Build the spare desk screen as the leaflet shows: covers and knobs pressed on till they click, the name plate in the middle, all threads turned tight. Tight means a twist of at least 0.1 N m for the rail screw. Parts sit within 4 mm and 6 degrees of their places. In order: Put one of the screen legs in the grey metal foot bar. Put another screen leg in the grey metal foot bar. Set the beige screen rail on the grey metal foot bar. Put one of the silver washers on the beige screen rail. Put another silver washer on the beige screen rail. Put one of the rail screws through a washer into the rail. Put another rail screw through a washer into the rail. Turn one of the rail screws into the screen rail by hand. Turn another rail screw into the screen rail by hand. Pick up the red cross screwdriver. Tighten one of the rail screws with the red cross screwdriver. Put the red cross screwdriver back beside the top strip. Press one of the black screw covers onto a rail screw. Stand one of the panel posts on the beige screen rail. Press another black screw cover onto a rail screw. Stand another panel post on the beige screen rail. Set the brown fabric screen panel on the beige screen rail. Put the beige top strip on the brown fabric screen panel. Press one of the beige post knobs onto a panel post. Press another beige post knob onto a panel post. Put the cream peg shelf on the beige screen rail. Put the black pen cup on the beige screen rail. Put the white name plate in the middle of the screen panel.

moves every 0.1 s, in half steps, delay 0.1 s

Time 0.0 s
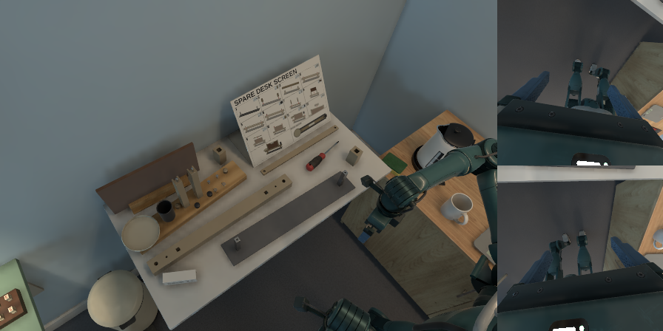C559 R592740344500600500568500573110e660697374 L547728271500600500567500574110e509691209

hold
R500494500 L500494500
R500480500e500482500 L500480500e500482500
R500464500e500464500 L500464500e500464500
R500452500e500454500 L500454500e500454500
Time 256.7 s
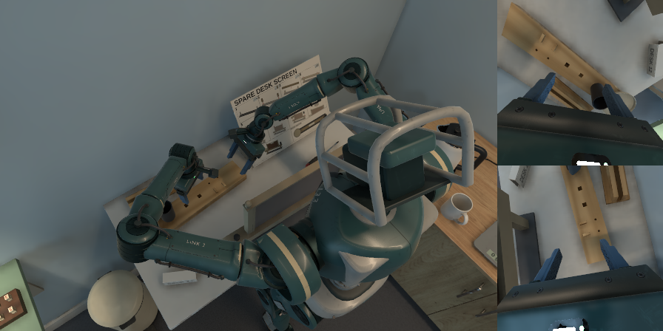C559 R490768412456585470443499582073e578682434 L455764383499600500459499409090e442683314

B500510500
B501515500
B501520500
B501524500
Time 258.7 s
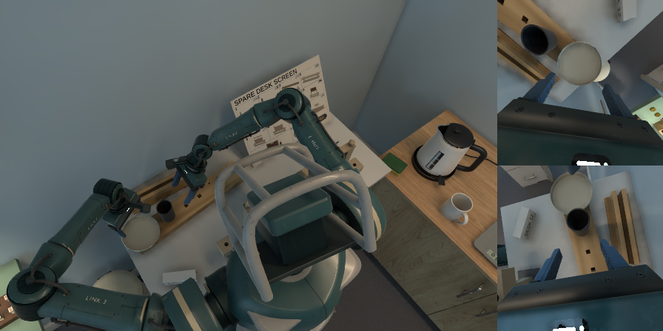C559 R443768383456585470443499582073e531682405 L407764354500600500459500409090e395683285

hold
hold
hold
hold
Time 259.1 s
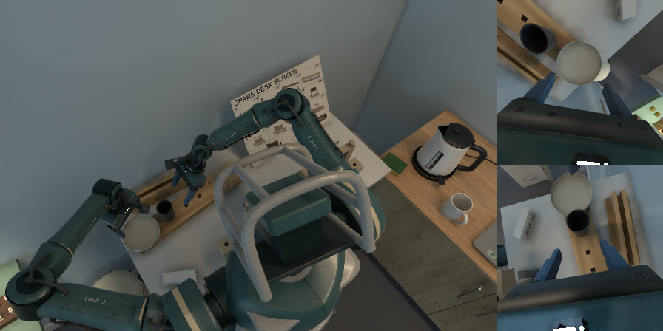C559 R443768383456585470443499582073e531682405 L408764354499600500459499409090e395683285

hold
hold
L500514500
L500534502
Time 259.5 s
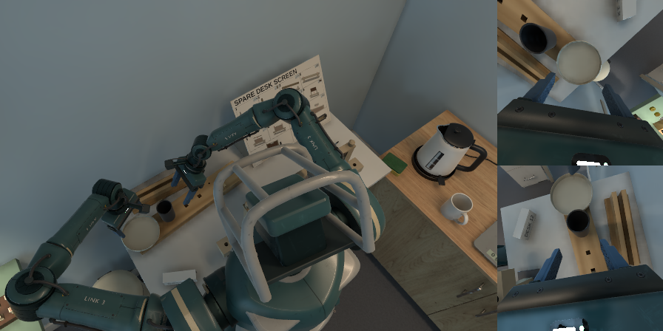C559 R443768383456585470443499582073e531682405 L407765354499600500459499409090e395684285

L499560504
L499574504
L500566502
L500544502
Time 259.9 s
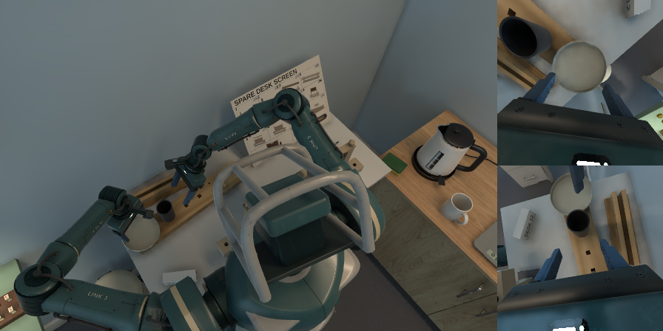C559 R443768383456585470443499582073e531682405 L407779355500600499459499409090e395690289

L500520502
L500506500
hold
hold
L500508500
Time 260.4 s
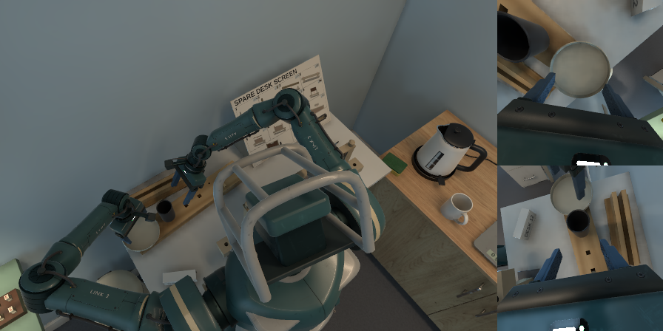C559 R443768383456585470443499582073e531682405 L407782355499600500459499409090e395692290

L500518500
L500532500
L500540500
L500536500
